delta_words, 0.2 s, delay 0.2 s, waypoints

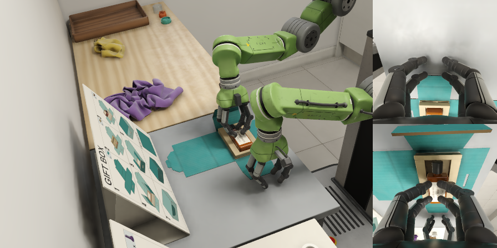R 73 718 830, 6 98 -21, 95 1 31, 9, tips 18 -13 147, 18 12 147, -18 13 147, -18 -13 147. L 143 747 648, 2 100 -5, -95 0 -32, 28, tips 19 21 147, 18 -23 147, -18 -23 147, -18 23 147. Base. Camera 769, -7 63 77, 99 12 0

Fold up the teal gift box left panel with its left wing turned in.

R right 1 down 10 away 1 tipright 1 open 8t500497502i500505502m500501500r500500501 L left 2 down 8 away 3 tipaway 0 close 19t500490499i500511499m500511499r500489499 B500500500
